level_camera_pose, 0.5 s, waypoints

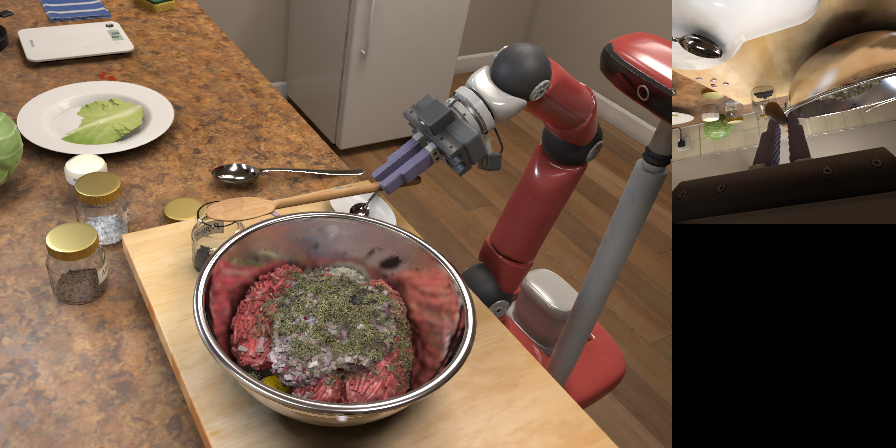R 112 476 721, -73 56 -38, 46 0 -89, 11. Camera 1555, 6 61 79, 100 -10 0
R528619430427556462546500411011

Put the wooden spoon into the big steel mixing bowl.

R537619420439572467548500412000
